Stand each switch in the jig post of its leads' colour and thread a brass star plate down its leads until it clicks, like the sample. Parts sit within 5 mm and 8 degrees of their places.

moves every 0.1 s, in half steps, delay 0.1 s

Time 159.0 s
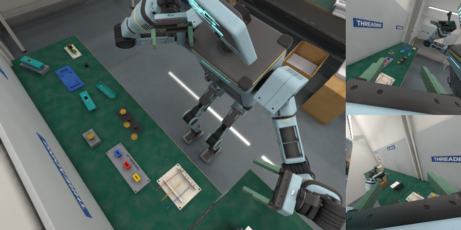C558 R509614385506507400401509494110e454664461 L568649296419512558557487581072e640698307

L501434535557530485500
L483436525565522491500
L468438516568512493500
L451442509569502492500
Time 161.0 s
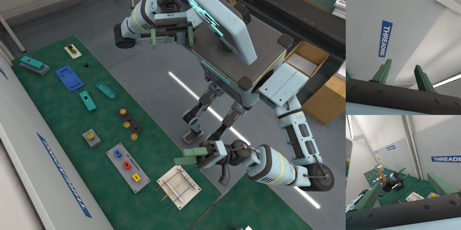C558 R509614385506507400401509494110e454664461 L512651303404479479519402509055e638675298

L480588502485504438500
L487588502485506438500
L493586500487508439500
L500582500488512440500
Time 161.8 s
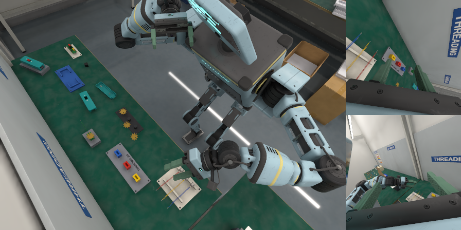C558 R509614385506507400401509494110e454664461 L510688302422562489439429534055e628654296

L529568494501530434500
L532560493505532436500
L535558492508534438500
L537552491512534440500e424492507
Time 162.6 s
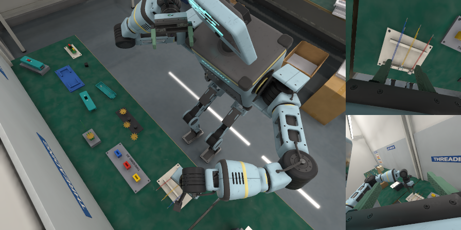C558 R509614385506507400401509494110e454664461 L525712298506598520427491568055e596652299

L522518494509516468500e448500518
L512508495505508484500
hold
hold
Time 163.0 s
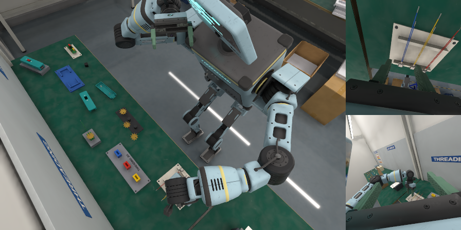C558 R509614385506507400401509494110e454664461 L529716297528593525433500575055e588653301

hold
L503504502500502500467
L507510504
L509520505498502499500
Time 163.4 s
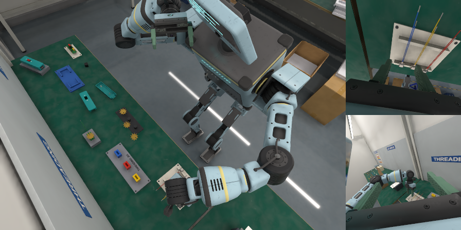C558 R509614385506507400401509494110e454664461 L530717298528593525434500575044e589653301

L509526505
L505526503
L502524501
L502518501
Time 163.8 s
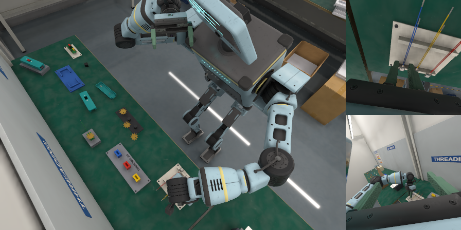C558 R509614385506507400401509494110e454664461 L531722299529593524435501576022e590656300

L500510500
hold
hold
L500500500500502500478
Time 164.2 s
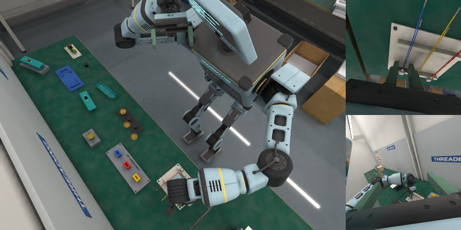C558 R509614385506507400401509494110e454664461 L531724299529593524435501576022e590657300

hold
hold
hold
hold
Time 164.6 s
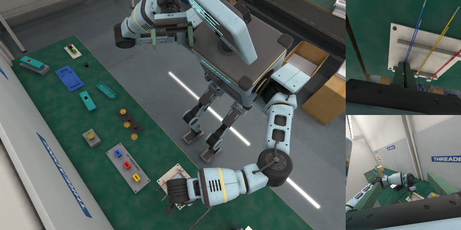C558 R509614385506507400401509494110e454664461 L531724299529593524435501576004e590657300

hold
L497488501498498503500
L494476503493498508500
L482468508488500514500e515470497
L467466518484500521500e510466499
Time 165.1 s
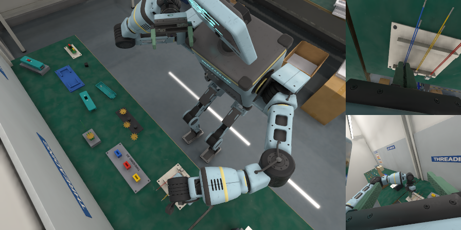C558 R509614385506507400401509494110e454664461 L530720299525595521435501576004e592653300

L445468531477500528500
L428474541471500534500
L415484548469500538500
L407488553469500538500e468478516
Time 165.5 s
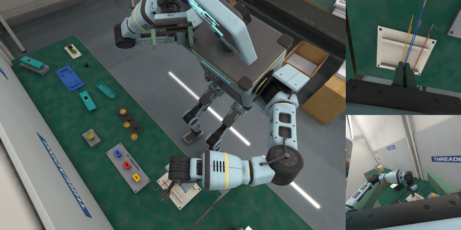C558 R509614385506507400401509494110e454664461 L517714306503600502435501576004e591648301

L405488554469500538500e455476522
L406488555468500539500e450478527
L408488556468500539500e446488529
L409486554466500538500e438494536
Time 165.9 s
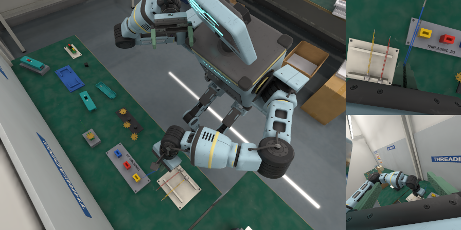C558 R509614385506507400401509494110e454664460 L496712318474594478435500576004e580643307

L406484555466500538500e431496543
L408484556468500539500e427502550
L411486555469500538500e426510557
L415486548467498537500e428518560
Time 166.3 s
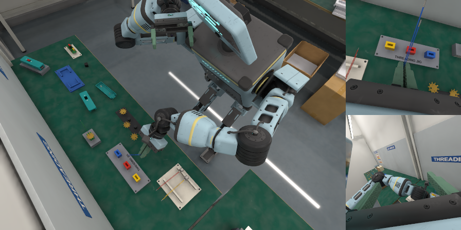C558 R509614385506507400401509494110e454664461 L476708331449575457435500576004e564644317

L419492532470498536500e437522558
L428498516472500532500
L443508499476500525500
L460514486484500521500
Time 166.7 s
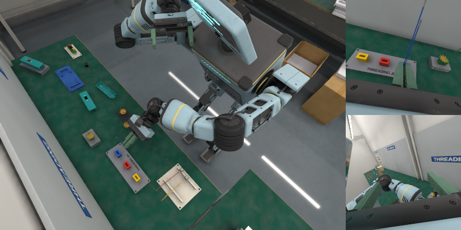C558 R509614385506507400401509494110e454664461 L459707338434549443435500576004e552650329

L474512481489500515500
L485508487492500509500
L493504492
hold
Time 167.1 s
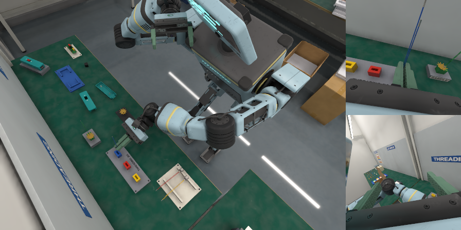C558 R509614385506507400401509494110e454664461 L453709335429537440435499576004e551654331

hold
hold
L498502499
L497506498498498499500
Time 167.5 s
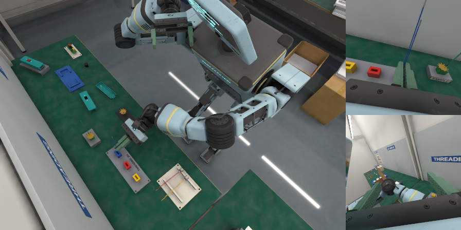C558 R509614385506507400401509494110e454664461 L453710334429537440435499576004e551654330

L498510496
L498510496499500497500
L497510498
L498510499
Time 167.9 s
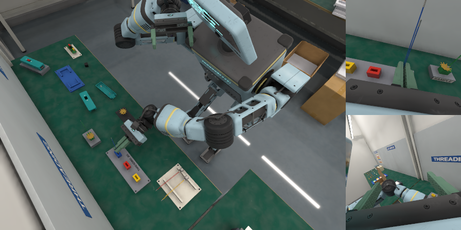C558 R509614385506507400401509494110e454664461 L453712333430538439434501576004e550656331

L500510500
L500510500
L500510500
L500510500
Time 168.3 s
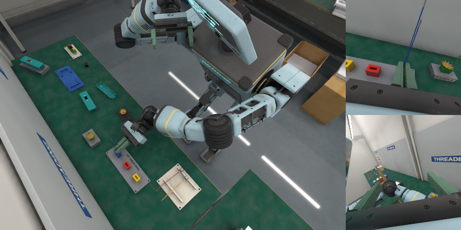C558 R509614385506507400401509494110e454664461 L452714333430538439434501576004e550657332

L500510500
L500510500
L500508500
hold
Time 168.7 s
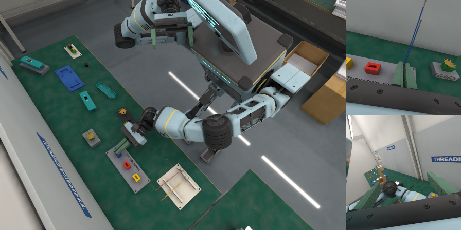C558 R509614385506507400401509494110e454664461 L452716333430538439435501576004e549659332

hold
L500504500500500500520
hold
hold
hold
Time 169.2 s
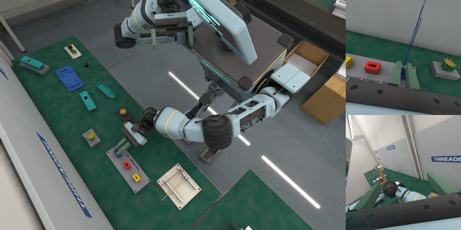C558 R509614385506507400401509494110e454664461 L452716334430538439435500576024e549659332

L503496502
L511492509
L523490513502500497500
L533490514506500494500
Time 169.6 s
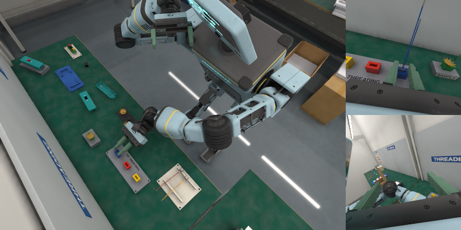C558 R509614385506507400401509494110e454664461 L454716335430538439435501576024e550657331

L546490508511500488512e522466474
L556494500517500478500
L563500488524500470500
L566504478530500464500
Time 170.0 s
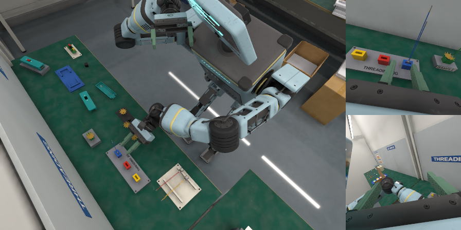C558 R509614385506507400401509494110e454664460 L465714336436553444435501576036e557650323

L568508470532500461500
L566506469535500460500
L567506472535500460500
L569504473534500462500
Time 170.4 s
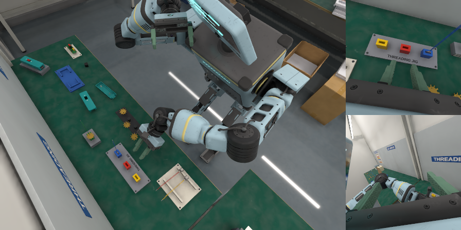C558 R509614385506507400401509494110e454664461 L480715330456581461435501576036e569645313

L569504473534500462500
L570504471533500459500e536498477
L572502472533502459500
L570500475534502462500
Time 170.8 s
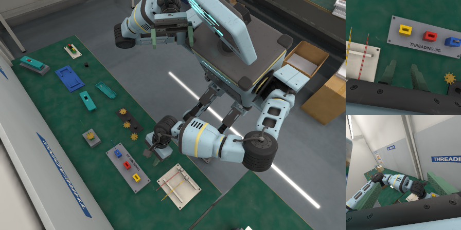C558 R509614385506507400401509494110e454664461 L496716323483597483436502577036e577645308

L572502475535500460500
L571498474533500459500
L565496475530500464500
L559496478527500469500e503512495
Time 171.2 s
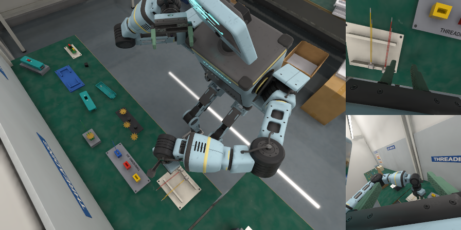C558 R509614385506507400401509494110e454664461 L511715318512599509437501577036e581650305

L546496485521502475500e498508499
L529496489514502483500e493510500
L516498493509500489500e499504502
hold
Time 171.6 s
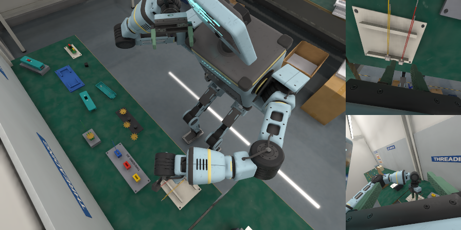C558 R509614385506507400401509494110e454664461 L520714314528593523437500578036e581651305

hold
hold
L500508500498500499486
L500514500
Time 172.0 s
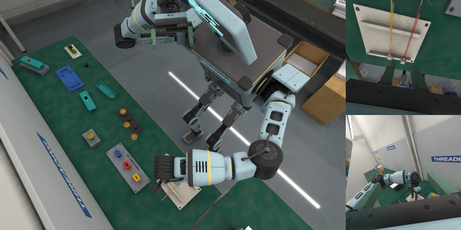C558 R509614385506507400401509494110e454664461 L520715314529593523437500578035e580651305

L502524501
L500530500500502500500
L500532500
L499528502
